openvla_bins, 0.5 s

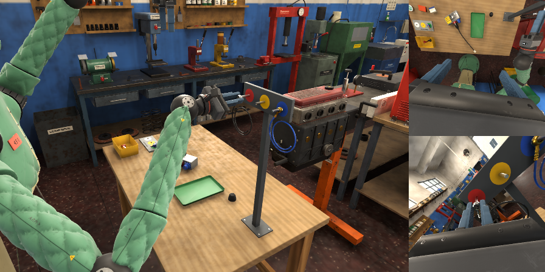R 117 -133 935, 86 -23 45, 42 82 -39, 16. L -135 -393 966, 0 90 45, 35 42 -84, 110. Camera 865, 0 -90 -44

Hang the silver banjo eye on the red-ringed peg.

135 126 132 128 128 128 0 128 128 128 128 128 128 255
